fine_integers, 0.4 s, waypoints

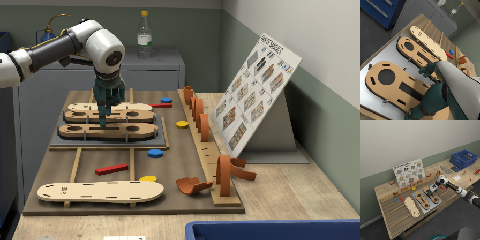R 453 -403 79, 1 -1 -100, 50 87 0, 93, tips 15 -7 125, 24 101 125, 6 101 125, -10 40 66, -21 39 59. Base. Camera -239 -1745 525, 55 79 -29, 83 -56 3
45257,-40303,7945,8076,30189,-102,9275,1495,-696,12459,2391,10084,12547,620,10074,12536,-968,4036,6560,-2111,3934,5927,0,0,0

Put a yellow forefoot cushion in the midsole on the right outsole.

45307,-40348,9155,8082,30199,-87,9250,1501,-703,12463,2383,9999,12559,619,10094,12535,-971,4043,6594,-2085,3994,5846,-16,-10,-2
